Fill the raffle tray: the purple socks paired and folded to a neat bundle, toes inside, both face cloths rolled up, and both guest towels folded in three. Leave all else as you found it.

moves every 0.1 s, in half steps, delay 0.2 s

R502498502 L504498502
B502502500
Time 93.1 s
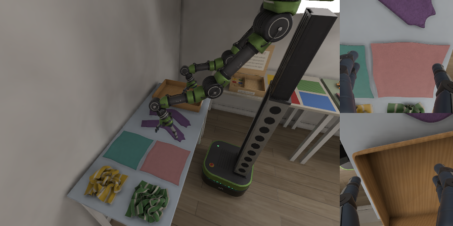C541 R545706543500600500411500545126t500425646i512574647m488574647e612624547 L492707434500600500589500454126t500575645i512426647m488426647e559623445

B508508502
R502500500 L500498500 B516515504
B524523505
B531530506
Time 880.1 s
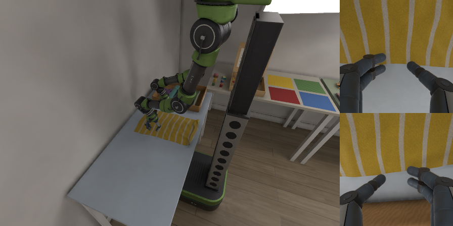C541 R488725522500600499407500537038t500472645i512527646m488527646e549632517 L467725462500600500593500463037t500528645i512473647m488474647e516633424

hold
R500506498 L500506500
R500512496 L502512498
R501520494 L504520498
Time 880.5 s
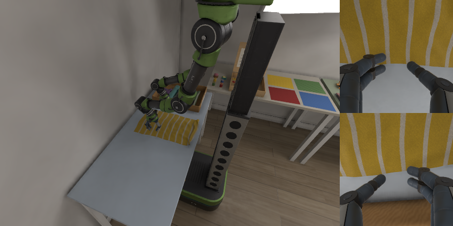C541 R488725522500600500407500537038t500472645i512527646m488527646e549632517 L467725462500600500593500463037t500528645i512473647m488474647e515633424

R501526492 L504528496
R501530492 L502532498
R499532492 L502532496
R499528492 L500528498
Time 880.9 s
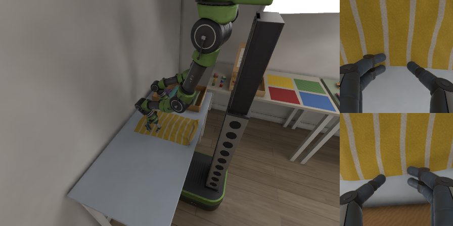C541 R488729521500600500407500537038t500472645i512527646m488527646e546631517 L467729462500600500593500463037t500528645i512473647m488474647e513632426

R499520494502502500500 L502522498
R502512496
hold
hold
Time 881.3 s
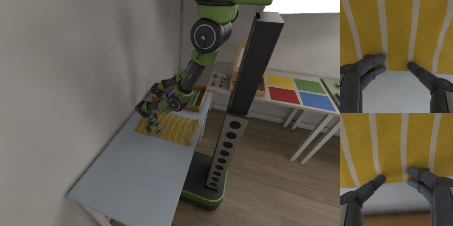C541 R488734520501600500407500537038t500472645i512527646m488527646e542629517 L467734462500600500593500463037t500528645i512473647m488474647e511631427

hold
hold
hold
hold
hold
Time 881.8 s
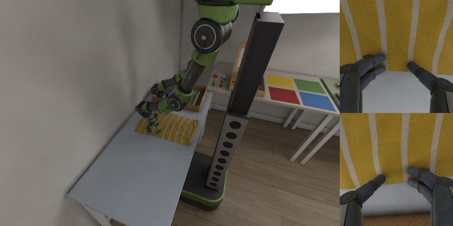C541 R488734520500600500407500537038t500472645i512527646m488527646e542629517 L467734462500600500593500463037t500528645i512473647m488474647e511631427

R504496498
hold
hold
hold
hold
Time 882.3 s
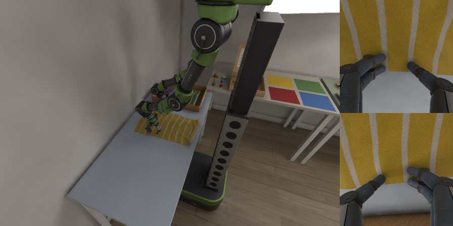C541 R488734520500600500407500537038t500472645i512527646m488527646e542629517 L467734462500600500593500463037t500528645i512473647m488474647e511631427

R502500500 L502500500
R502502500 L502502500
R502504500 L502504500
R500506500 L502504500
L502504500
R502502500 L502502498
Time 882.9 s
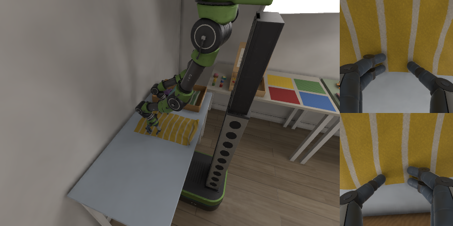C541 R488734520500600500407500537038t500472645i512527646m488527646e542629517 L467734462500600500593500463037t500528645i512473647m488474647e510631428

hold
hold
Rt500505500i500496500m500496500 L502502498500498500500t500495500i500505500m500505500
hold
R502502500t500505500i500496500m500496500 Lt500495500i500505500
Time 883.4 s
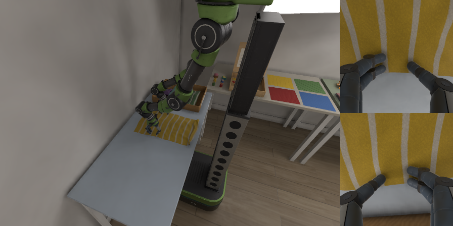C541 R488735520500600501407500537037t500472645i512527646m488526646e541629517 L467734462500600500593500463036t500528645i512474647m488474646e510631428

R504504500t500505500i500496500m500496500 Lt500495500i500505500m500504500
Rt500505500i500496500m500496500 L504504500t500495500i500505500m500504500
Rt500505500i500496500 Lt500495500i500505500m500504500
Rt500505500i500496500m500496500 Lt500496500i500505500m500504500
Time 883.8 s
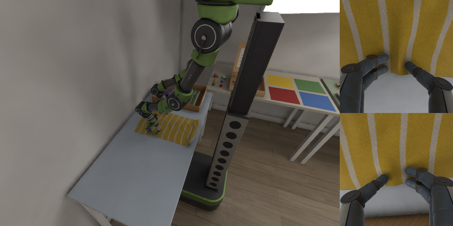C541 R487735520500600501407500537026t500479645i512522646m488522646e541629517 L467734462500600500593500463025t500522645i512480647m488479646e510631428

R504502500t500505500i500496501m500496501 Lt500496500i500505500m500504500
R502502500t500505500i500496501 L502502498t500496500i500505500m500504500
Rt500505500i500496500m500496500 Lt500496500i500505500m500504500
R504504500t500505500i500495500m500495500 L502504498t500496500i500505500m500504500
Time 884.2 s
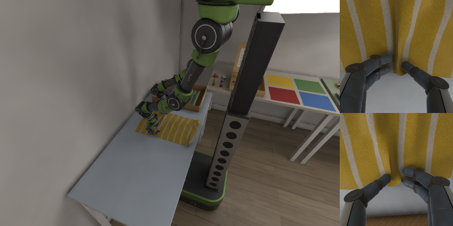C541 R488735520500600501407500537017t500484646i512518646m488518646e541629517 L467735462500600500593500463014t500517645i512485646m488484646e510631428

Rt500505500i500495500m500495500 L504504498t500496500i500505500m500504500
Rt500505500i500495500m500496500 Lt500496500i500505500m500504500
Rt500505500i500495500m500495500 Lt500496500i500505500m500504500
Rt500505500i500495500 L504502498i500505500
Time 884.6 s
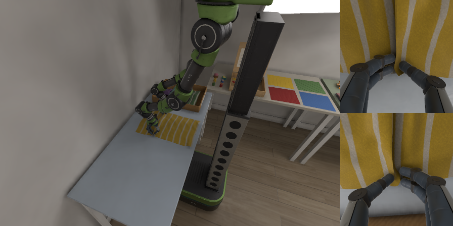C541 R487735520500600501407500537007t500489646i512513647m488513646e541629517 L467735462500600500593500463005t500512645i512491646m488489646e510631428

Rt500505500i500495500m500496500 Lt500496500i500505500m500504500
Rt500506500i500495500m500495500 L504504498i500506500m500505500
Rt500504500i500494500m500495500 Lt500501500i500501499
R504504500t500502499i500493499m500494499 Lt500501500m500505500
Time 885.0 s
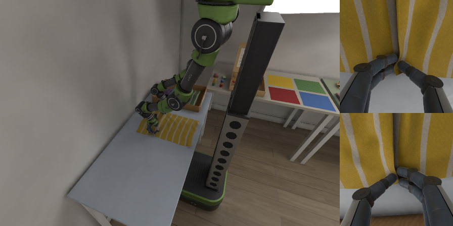C541 R488734520500600500407500537000t500493646i512509647m488510647e541629517 L467734462500600500593500464000t500510646i512494647m488492647e510631428

R504504500t500505498i500497499m500497499 Lm500506500
Rt500515493i500490495m500490495
Rt500524487i500483491m500483492 Lt500495498i500504498m500504498
Rt500530482i500478488m500478489 Lt500484493i500512495m500510494
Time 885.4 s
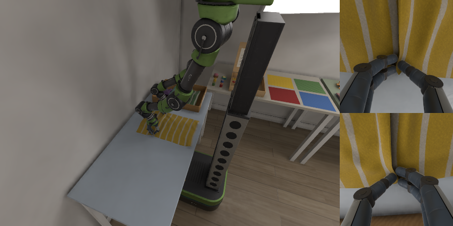C541 R487734520500600500407500537000t500492647i512507648m488509648e541629517 L466734462500600500593500463000t500511646i512493647m488496647e510631428

L506502495t500476487i500519491m500517490
Rt500527483 L504502498t500474485i500521489m500519489
Rm500488493 L504502498
Rt500526483 L502504498
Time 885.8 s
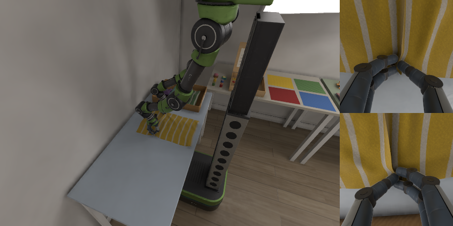C541 R488734520500600500407500537000t500496646i512508647m488500644e541629517 L467735462500600500593500463000t500509645i512495646m488497646e510631428

Lt500476486
hold
R504504500
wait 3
R504502500
hold
R504504500
hold
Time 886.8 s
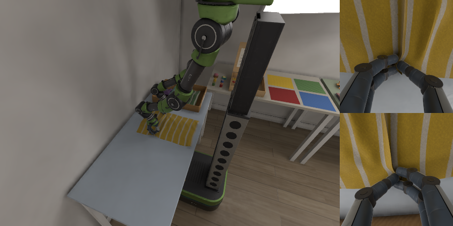C541 R488735520500600500407500537000t500496645i512508647m488500644e541629517 L467735462500600500593500464000t500509645i512495646m488497646e510631428

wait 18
R504496500500500502500 L502498498500500502500
R504488500 L504488498502500504500
R506472497503498506500 L504472498503502506500
R506456497503498508500 L504456500503502508500
R508444497503498512500 L504444500503502510500i500519490
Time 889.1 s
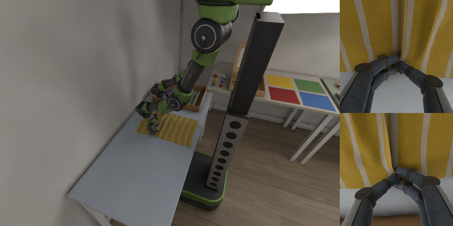C541 R488734520499600500407499537000t500496645i512508647m488500644e545630517 L467734462499600501593501464000t500509645i512495646m488497646e513632426

R506436499506500513500 L504436500506500513500
R504428500508500521500 L502426500508500521500
R504420500511500529500 L500420500511500529500
R504410500514500535500 L498410500514500535500
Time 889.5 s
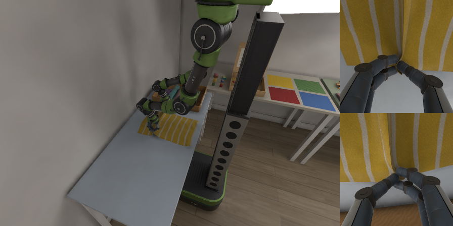C541 R488724520492600503407492536000t500496645i512508647m488500644e557634515 L467724462492600503593508463000t500509645i512495646m488497646e522635420

R504400500514500537500 L498402500514500537500
R502396500514500537500 L496396500514500539500
R502394500514500537500 L494394501514500539500
R498394502514500537500 L492394503514500539500
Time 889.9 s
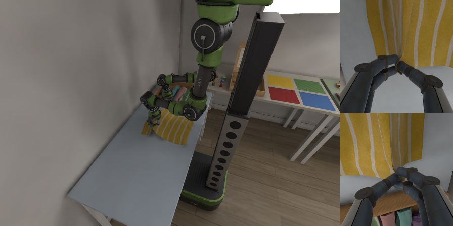C541 R488709520473596510411471535000t500497645i512509647m488500644e574636512 L466709462473596511589529464000t500509644i512495646m488497646e535636411

R494392503514500539500 L490394503514500537500
R490392503514500539500 L489392505514500537500
R487390506514500539500 L485390506516500538500
R483388506514500539500 L483388506516500538500
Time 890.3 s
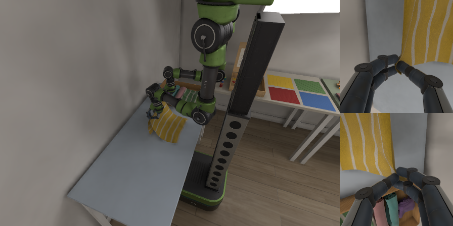C541 R487690521453586518419450532000t500497645i512509647m488500644e586636512 L464690463453586519580550468000t500509644i512495646m488497646e544636404

R481388508514500539500 L483388506514500539500
R481390508514500539500 L483390506514500539500
R481392508514500537500 L483392508514500537500
R483396510514500533500 L485396512514500535500
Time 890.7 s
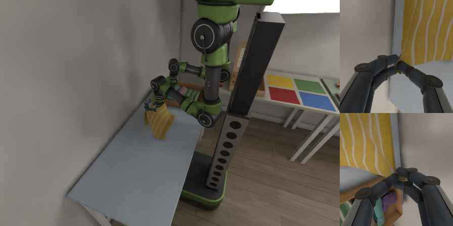C541 R483671522435572525433431526000t500497645i512509647m488500644e593635512 L460671464436572526567569473000t500509644i512495646m488497646e549635399

R486398516512500531500 L486396516512500531500
R491400523511500527500 L488398521511500527500
R493402531511500525500 L493402529511500525500
R496410539511502525500 L496410537509500525500
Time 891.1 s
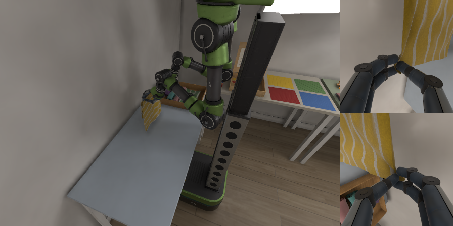C541 R480653524423556530447417521000t500497645i512509647m488500644e595635512 L457653467423556531552583479000t500509644i512495646m488497646e550635397

R499418542509502523500 L501420542509500523500
R505430548508500521500 L505430548508500519500
R510438553506500517500 L510438553506500515500
R515446563506500513500 L515444561506500513500
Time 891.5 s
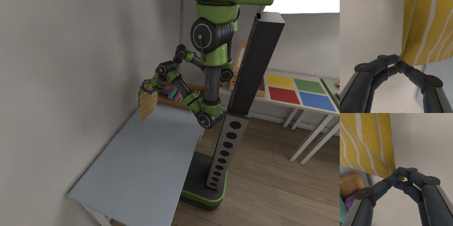C541 R479637531416544533459410516000t500497645i512509647m488500644e596635511 L456637473416543534540590484000t500509644i512495646m488497646e546635399

R518452570505500511500 L518452570506500513500
R521462576505502511500 L523464576505500511500
R523472578505502511500 L525474578505500511500
R525484578 L525484578
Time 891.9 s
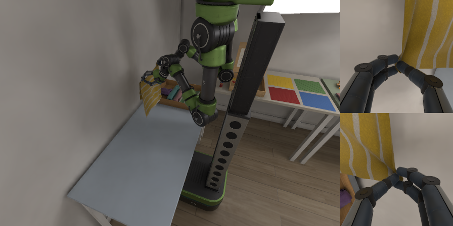C541 R481628542413536533467407513000t500497645i512509647m488500644e596635507 L458628484413535535533594487000t500509644i512495646m488497646e540636405

R527492577 L527492577
R527496577 L527496577
R527498577 L529498577
R529500579 L529498579
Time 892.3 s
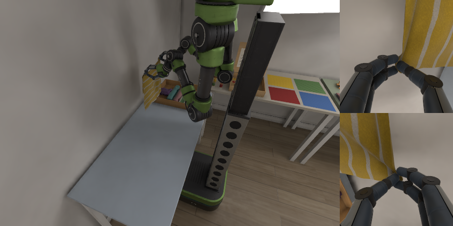C541 R485625555412532534471405512000t500497645i512509647m488500644e594635503 L462626498412531535529595489000t500509644i512495646m488497646e535636414

R529500579 L529498577
R528500567 L526498568
R522498552 L522498552
R516498530 L515498528
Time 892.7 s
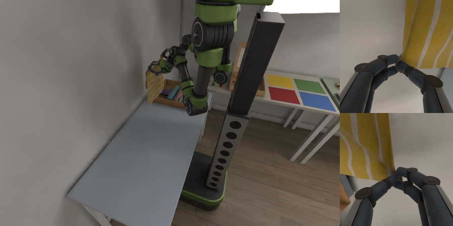C541 R489626569412531534471405512000t500497645i512509647m488500644e588636503 L467625511412531535529595489000t500509644i512495646m488497646e533635424

hold
hold
hold
hold
